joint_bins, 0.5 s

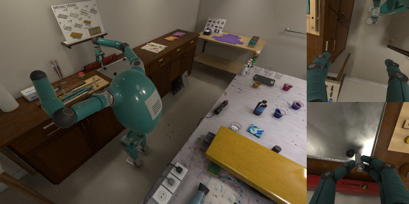R joints 112 66 -73 65 98 -100 -64, 611 -321 240, -1 0 -100, 1 100 -1, 9, tips 0 -13 144, 12 15 146, -12 12 146. L joints 97 132 -47 122 -53 104 -155, 276 424 343, 1 0 -100, -100 0 -1, 126, tips 0 75 145, 12 -74 146, -12 -74 147. Torso joints 412. Base. Camera -571 744 1007, 33 -66 -67, -89 -46 0

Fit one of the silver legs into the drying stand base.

114 138 133 122 131 137 109 0 128 128 128 128 128 128 128 128 128 128 128 128 128 128 128 128 255 128 128 128 128 128 128 128 128 128 128 128 128 128
